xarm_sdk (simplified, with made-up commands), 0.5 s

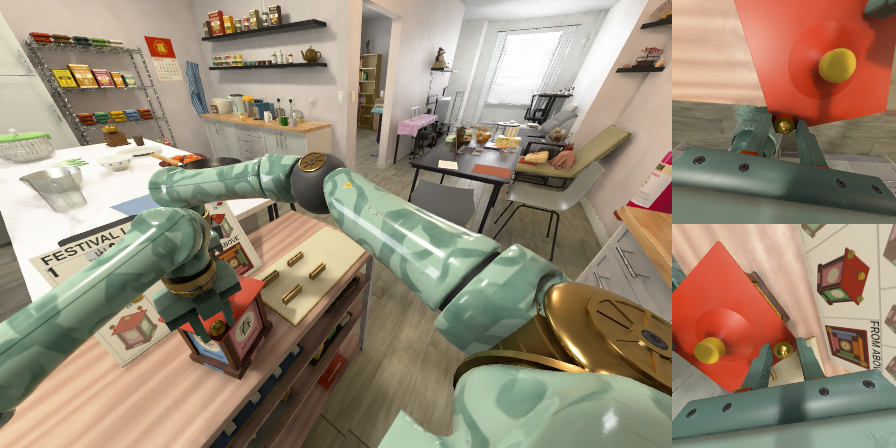R 627 -129 188, 0 0 -100, 100 6 0, 35. L 469 -80 185, 0 0 -100, 3 -100 0, 35. Base. Head -45 33. Camera 138 -63 573, 59 -59 -54, -71 -71 0
right.set_servo_cartesian([626.9, -129.3, 188.0, -179.9, -0.2, 93.6])
right.set_gripper_position(268)
left.set_servo_cartesian([468.8, -80.2, 185.2, -180.0, 0.1, 1.4])
left.set_gripper_position(268)
base.move(0.0, 0.0, 0.0)
head.move(-44.9, 32.9)

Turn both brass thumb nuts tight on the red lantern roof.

right.set_servo_cartesian([626.8, -129.4, 187.3, -180.0, 0.0, 140.6])
left.set_servo_cartesian([469.8, -79.9, 186.1, -179.9, 0.1, 48.5])
base.move(-0.1, 0.0, 0.0)
